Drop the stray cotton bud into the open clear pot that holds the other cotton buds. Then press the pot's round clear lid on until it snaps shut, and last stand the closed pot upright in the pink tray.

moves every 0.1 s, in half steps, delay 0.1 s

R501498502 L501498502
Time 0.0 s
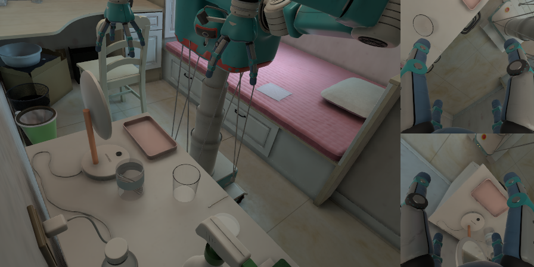C538 R446579449499600500561500421126t500427623i572500623m500572623r428500623e423538517 L527566399501600500439501579126t500573623i573500623m500427623r427500623e597526388

Li502500499r498500499
Li508500496r492500496
Li514500492r486500492
Li519500488r481500488
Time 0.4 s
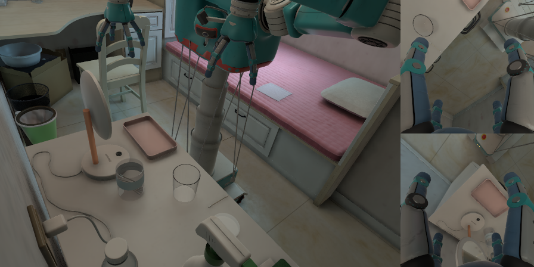C538 R446579449499600500561500421126t500427623i572500623m500572623r428500623e423538517 L527567399501600500439501579126t500573623i577500621m500427623r423500621e597526388

Li514500491r486500491
Li511500492r489500492
Li505500496r495500496
Li503500497r497500497
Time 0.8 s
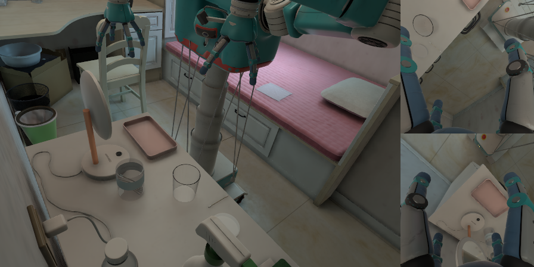C538 R446579449499600500561500421126t500427623i572500623m500572623r428500623e423538517 L527567399501600500439501579126t500573623i595500610m500427623r406500610e597526388

Lt500499500m500501500
L503500497500492500500t500491500m500509500
L503506492500480500500t500488500m500512500
L503514488500466500500t500489500i501500500m500511500r499500500
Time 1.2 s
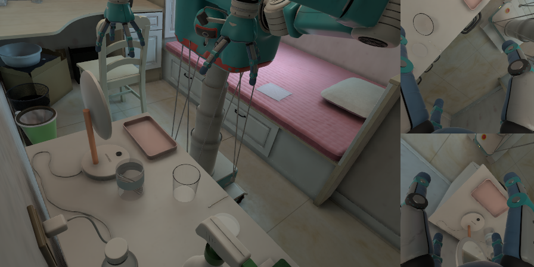C538 R446579449499600500561500421126t500427623i572500623m500572623r428500623e423538517 L527567398501600500434501575116t500565624i596500608m500435624r404500608e598526388

L504520480500452500500t500492500m500511500
L503526474500440500500t500494500m500511500
L504530471500430500500t500495500m500511500
L505534469498426501500t500495500m500511500
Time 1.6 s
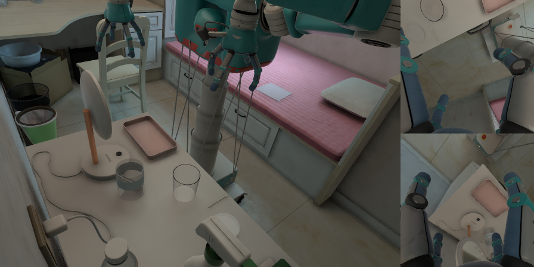C538 R446579449499600500561500421126t500427623i572500623m500572623r428500623e423538517 L528572394501600500412501547096t500556624i597500608m500447624r403500608e599526389

L505534469499424503500t500494500m500511498
L505536469501424502500t500492499m500511494
L505536469500424500500t500492500m500512491
L504536470500426500500t500492499m500512490
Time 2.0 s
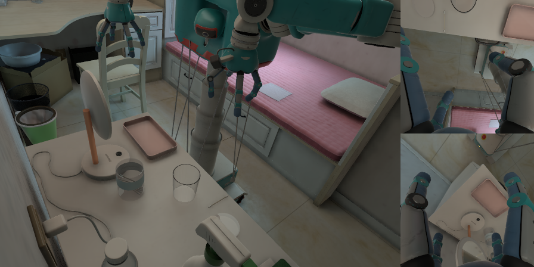C538 R446579449499600500561500421126t500427623i572500623m500572623r428500623e423538517 L529582386500600500401500486071t500547623i597500608m500463618r404500608e601528389

L504536470500424500500t500493497m500512493
L506538471500424500500t500491493m500511496
L505540469500424500500t500489490m500510498
L504540470500424500500t500488491m500506499
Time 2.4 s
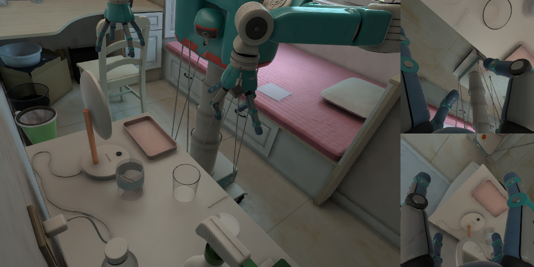C538 R446579449499600500561500421126t500427623i572500623m500572623r428500623e423538517 L530590379500600500424500435046t500535617i597500608m500476611r404500608e601530389

L504540470500424500500t500490495m500505500
L505542469498424501500t500493498m500504500
L505544469500424500500t500495499
L505544469500426500500t500496499
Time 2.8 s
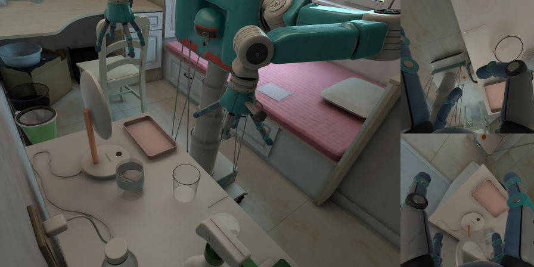C538 R446579449499600500561500421126t500427623i572500623m500572623r428500623e423538517 L530599373500600500464500407031t500525612i596500608m500481611r404500608e601533388

L504544470500426500500t500493500e493516494
L505544469500424500500t500497499m500503498e491512495
L504544470500426500500t500494497i498500502m500509495r502500502e490522493
L504542471500430500500t500499499i499500500m500502499r501500500e493526494
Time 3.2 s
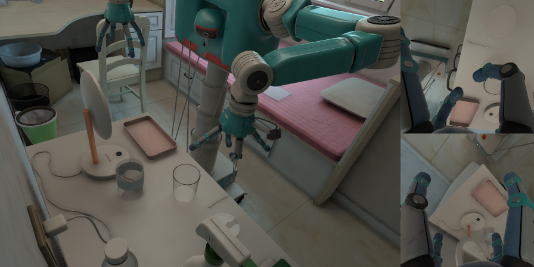C538 R446579449499600500561500421126t500427623i572500623m500572623r428500623e423538517 L531610366500600500526500403021t500519610i596500609m500485609r404500609e599538386

L506536475498440501500t500496498i498500502m500506497r502500502e494518496
L505528482500452500500t500500502i501500499m500495503r499500499
L502516486500466500500i503500497r497500497
L501510493500480500500i503500497m500495503r497500497
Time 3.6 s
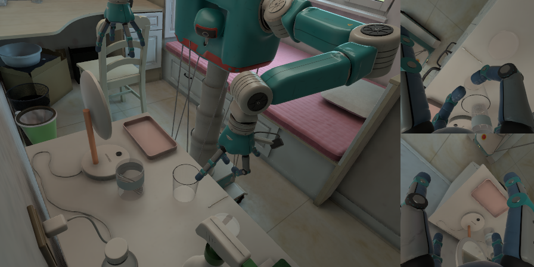C538 R446579449499600500561500421126t500427623i572500623m500572623r428500623e423538517 L532617361500600500559500419019t500517610i594500610m500485610r406500610e597542386

hold
Li502500498r498500498
hold
hold
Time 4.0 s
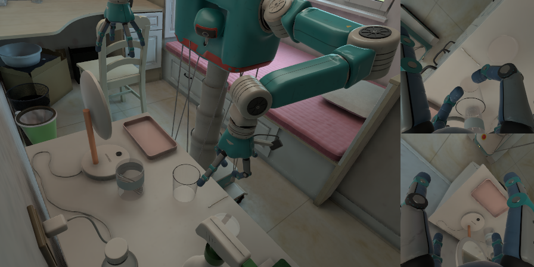C538 R446579449499600500561500421126t500427623i572500623m500572623r428500623e423538517 L532618361500600500561500421022t500518611i594500611m500483611r406500611e597542385

hold
hold
L503494501
hold
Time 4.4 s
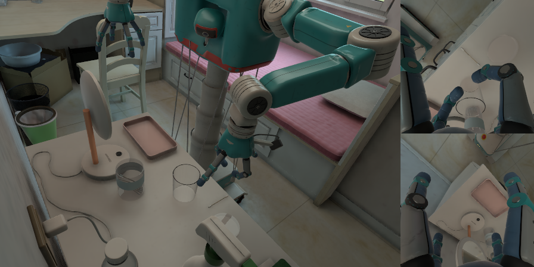C538 R446579449499600500561500421126t500427623i572500623m500572623r428500623e423538517 L532618361500600500561500421022t500518611i594500611m500483611r406500611e597542385

hold
hold
L498516501
L498536501
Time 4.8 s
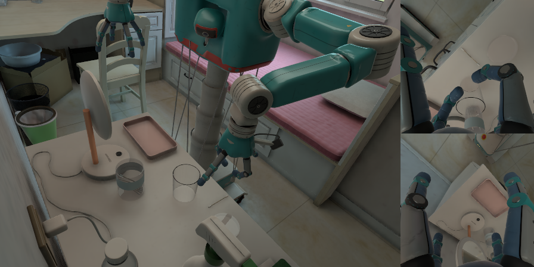C538 R446579449499600500561500421126t500427623i572500623m500572623r428500623e423538517 L532619361500600500561500421022t500518611i594500611m500483611r406500611e597543385

L497556499
L495568498
L495574498
L495572498
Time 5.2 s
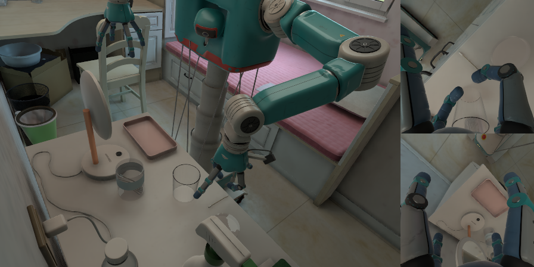C538 R446579449499600500561500421126t500427623i572500623m500572623r428500623e423538517 L531633360500600500561500421022t500518611i594500611m500483611r406500611e593551384

L497562497
R503496501 L499550498
L500536500
L501526502
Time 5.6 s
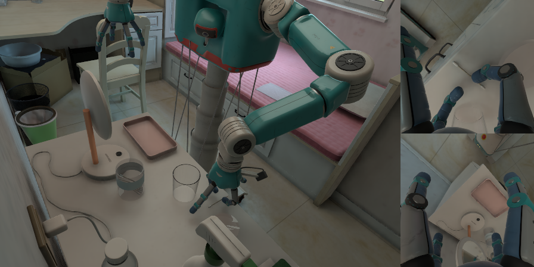C538 R446579449499600500561500421126t500427623i572500623m500572623r428500623e423538517 L530644360500600500561500421022t500518611i594500611m500483611r406500611e591557384

L501520502
L501516502
L502508499
hold
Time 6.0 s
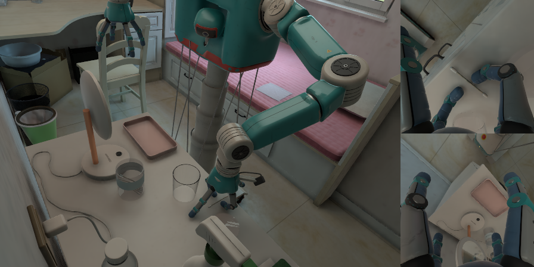C538 R446579449499600500561500421126t500427623i572500623m500572623r428500623e423538517 L530647360500600500561500421021t500517610i594500611m500483610r406500611e590560385

L503506501
Lt500501502m500499502
Lt500498502m500502502
L503502501t500497501m500503501
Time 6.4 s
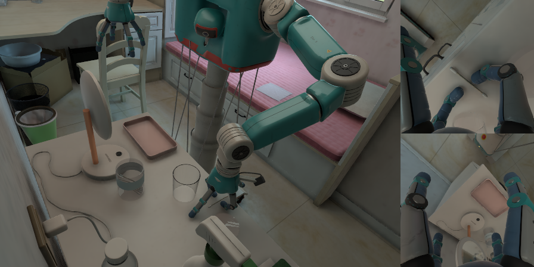C538 R446579449499600500561500421126t500427623i572500623m500572623r428500623e423538517 L530647360500600500561500421020t500516610i594500611m500483610r406500611e590560385

L503500501t500497501m500504501
Lt500496501m500504501
L502500504m500504501
Lt500496501m500504501
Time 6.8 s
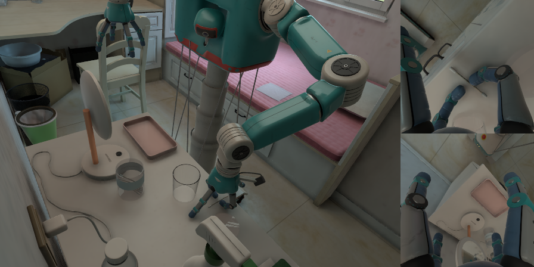C538 R446579449499600500561500421126t500427623i572500623m500572623r428500623e423538517 L530647360500600500561500421012t500512611i594500611m500487611r406500611e590560385

L503500501t500496500m500505500
L503500501t500496500m500505500
Lt500496500m500505500
Lt500496501m500504501
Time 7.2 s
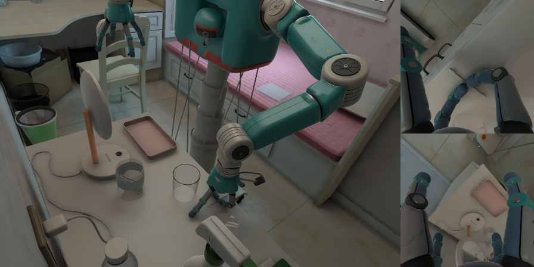C538 R446579449499600500561500421126t500427623i572500623m500572623r428500623e423538517 L530647360500600500561500421000t500507610i594500611m500493610r406500611e590560385

hold
Lt500499499i502500498m500502498r498500498
Lt500498497i499500501m500505495r501500501
Li497500503r503500503
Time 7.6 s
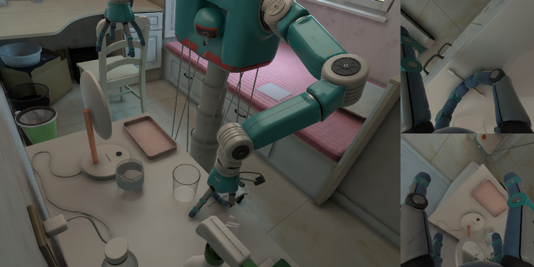C538 R446579449499600500561500421126t500427623i572500623m500572623r428500623e423538517 L530647360500600500561500421000t500505610i593500611m500495610r407500611e590560385

Lt500497498i496500503m500506497r504500503
Li496500503r505500504
Li496500503r505500504
L503498501i496500503m500505497r505500504
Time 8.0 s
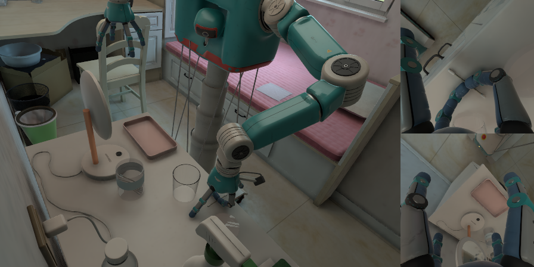C538 R446579449499600500561500421126t500427623i572500623m500572623r428500623e423538517 L530647360500600500561500421000t500505610i589500615m500495610r408500612e590560385

L503490501500500500500
L503482501
L503474501
L501468502
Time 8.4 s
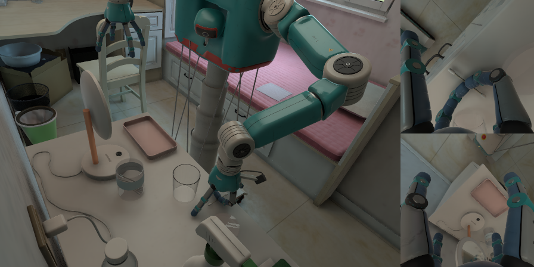C538 R446579449499600500561500421126t500427623i572500623m500572623r428500623e423538517 L531645360500600500561500421000t500505611i586500617m500495611r412500616e591559385

L500454500
L500438500
L501418502497500503500
L502404504495500509500
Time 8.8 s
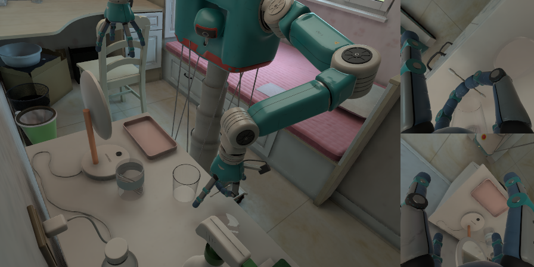C538 R446579449499600500561500421126t500427623i572500623m500572623r428500623e423538517 L530632360499600499561500421000t500505611i585500617m500495611r413500616e594551385

L493398503492502512500
L476400505490502516500
L448424506486504522500
L422450507482504528500
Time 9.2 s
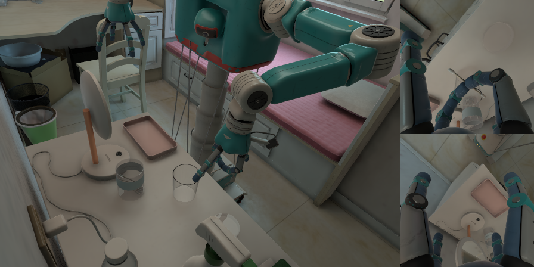C538 R446579449499600500561500421126t500427623i572500623m500572623r428500623e423538517 L526614360489599492561500420000t500505611i585500617m500495611r413500616e598542386

L405472509479506532500
L399484509478506532500e470520487
L400488509478504532500e464528488
L398488508478504534500
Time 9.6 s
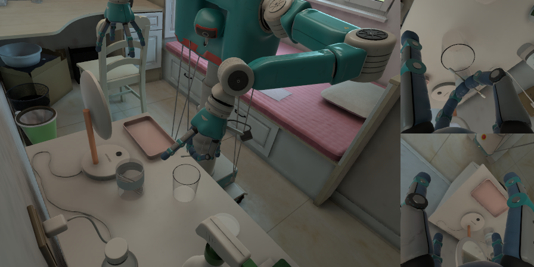C538 R446579449499600500561500421126t500427623i572500623m500572623r428500623e423538517 L505609361467592478557501418000t500505611i585500617m500495611r413500616e594544384

L399488509480506533500
L402488508479506532500
L407490508479504530500
L413490507480504529500
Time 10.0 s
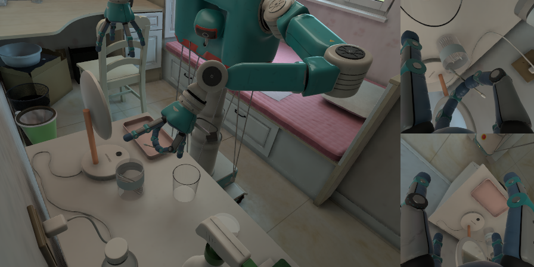C538 R446579449499600500561500421126t500427623i572500623m500572623r428500623e423538517 L480606362444575465553501415000t500505611i585500617m500495611r413500616e583556382

L432492505484504523500
L456494505490502516500
L478494504495500509500
L495496503497500503500
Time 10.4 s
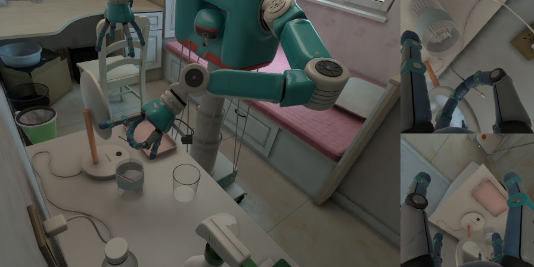C538 R446579449499600500561500421126t500427623i572500623m500572623r428500623e423538517 L469605363434565461551501414000t500505611i585500617m500495611r413500616e577563383

hold
L503498501
L503500501
L503514501
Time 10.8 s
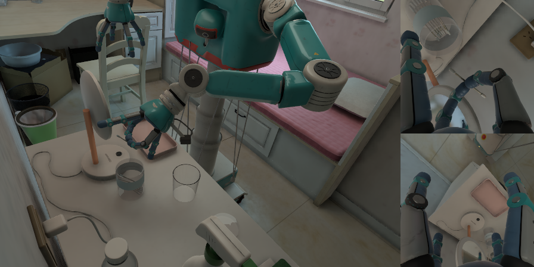C538 R446579449499600500561500421126t500427623i572500623m500572623r428500623e423538517 L469605363434564460551500414000t500505611i585500617m500495611r413500616e577563383

L504530500e500512504
L506542499e501518506
L507548501e499524507
L505544502
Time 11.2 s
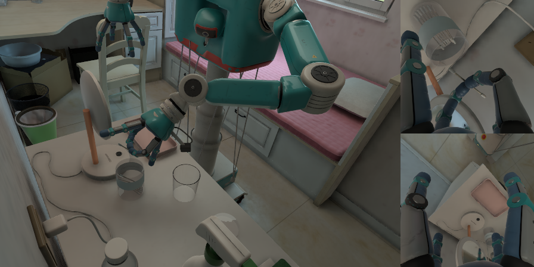C538 R446579449499600500561500421126t500427623i572500623m500572623r428500623e423538517 L470614363434564461551500414000t500505611i585500617m500495611r413500616e577567384

L504532500
L503516501
hold
hold
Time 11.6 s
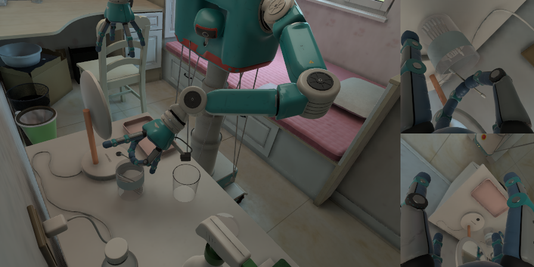C538 R446579449499600500561500421126t500427623i572500623m500572623r428500623e423538517 L470619363434564461551500414000t500505611i585500617m500495611r413500616e577570385

hold
Lt500499500m500502500r501500501
Lt500512509i497500502m500487510r504500503
Lt500533516i492500504m500461517r509500505
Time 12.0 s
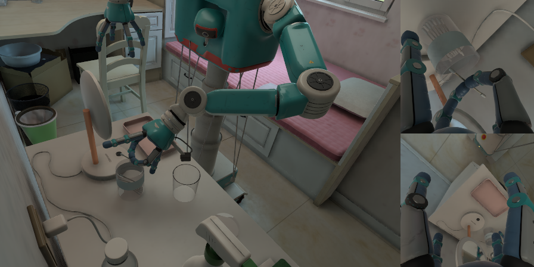C538 R446579449499600500561500421126t500427623i572500623m500572623r428500623e423538517 L470619363434564461551500414000t500507613i585500617m500494613r414500617e577570385

Lt500558512i490500505m500446513r512500506
Lt500549505i490500504m500452505r510500504
Lt500534497m500467497r504500501
Lt500516496m500479495r500500499
